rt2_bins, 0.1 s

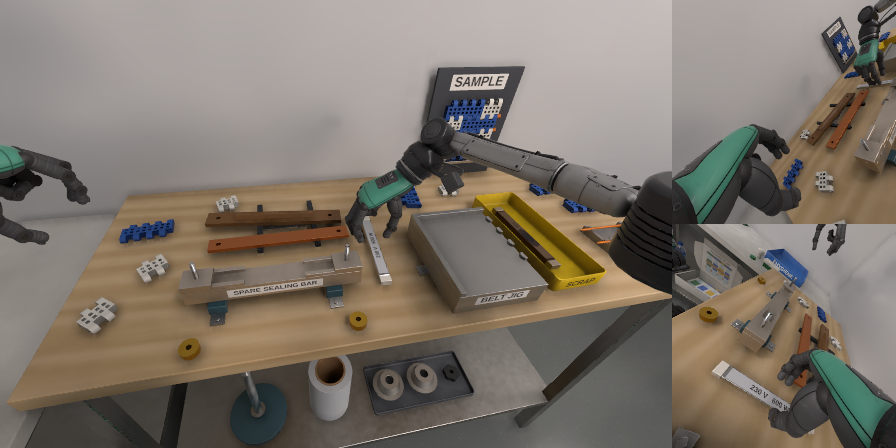R 599 -199 891, -1 1 -100, 7 100 1, 40, tips 15 19 124, 24 75 125, 7 74 125, -10 40 66, -21 39 60. L 534 272 1047, 30 -18 -94, -81 47 -35, 50, tips 15 -14 124, 24 -79 125, 6 -80 126, -10 -40 66, -21 -39 59. Base. Head -12 31. Camera 147 -17 1300, 76 -17 -63, -20 -98 3

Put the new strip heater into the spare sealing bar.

0 128 128 128 128 128 128 148 128 128 128 128 128 128 128 128 128 128 128 128 128 128 128 128 128 128 128 128 128 122 128 128 128 128 128 128 128 128 128 128 128 128 128 128 128 128 128 128 128 128
